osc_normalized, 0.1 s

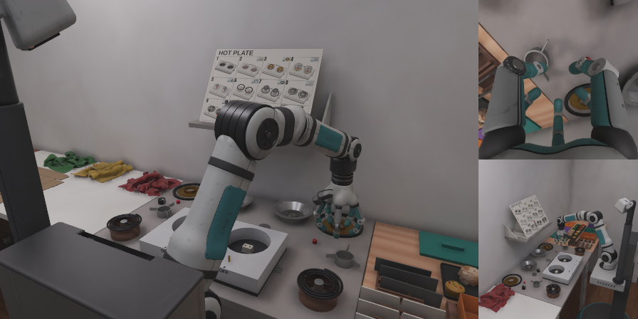R 589 -191 91, 1 -2 -100, 99 10 0, 66, tips 0 -42 146, 39 -13 146, 24 33 146, -24 33 146, -39 -13 146. Base. Camera -304 -311 609, 84 43 -33, 45 -89 -1

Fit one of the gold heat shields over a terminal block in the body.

[0.165, 0.024, -0.047, 0.006, -0.020, 0.102, 0.13, 0.000, -0.007, 0.004, 0.017, -0.008, 0.003, 0.003, 0.013, 0.003, -0.004, 0.013, 0.003, -0.013, -0.002, 0.003, 0.000, 0.000, 0.000]
